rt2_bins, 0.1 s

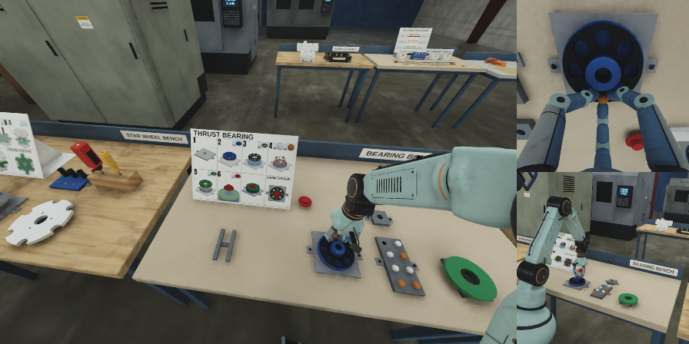R 398 69 48, 0 0 -100, 32 95 0, 14, tips 0 -15 146, 14 8 146, -13 7 145. Base. Camera 52 236 632, 67 22 -70, 31 -95 0

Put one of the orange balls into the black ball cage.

0 128 128 128 128 128 128 255 128 127 128 130 129 129 127 128 128 128 128 128
